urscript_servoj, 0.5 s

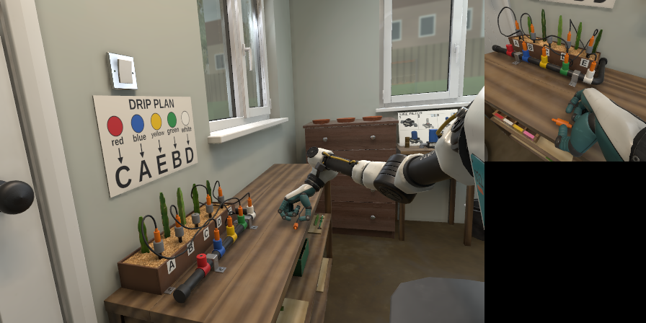R joints 44 56 51 90 -86 -34, 493 -548 18, -11 48 -87, 97 24 1, 13, tips 17 27 106, 17 67 107, 7 43 75, -10 41 66, -21 40 59. Torso joints 188. Base. Camera 191 327 409, 48 -86 -18, -88 -47 -8
servoj([0.7654, 0.9842, 0.8975, 1.5710, -1.5088, -0.5907])
rq_move(220)
set_thumb([0.017, 0.027, 0.106])
set_index([0.017, 0.067, 0.107])
set_middle([0.007, 0.043, 0.075])
set_ring([-0.010, 0.041, 0.066])
set_little([-0.021, 0.040, 0.059])
set_torso([0.188])
set_base([0.000, 0.000, 0.0000])

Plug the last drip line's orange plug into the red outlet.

servoj([0.7837, 0.9506, 0.8371, 1.5258, -1.4986, -0.6412])
rq_move(219)
set_index([0.018, 0.068, 0.107])
set_little([-0.021, 0.040, 0.060])
set_base([0.000, 0.000, 0.0001])
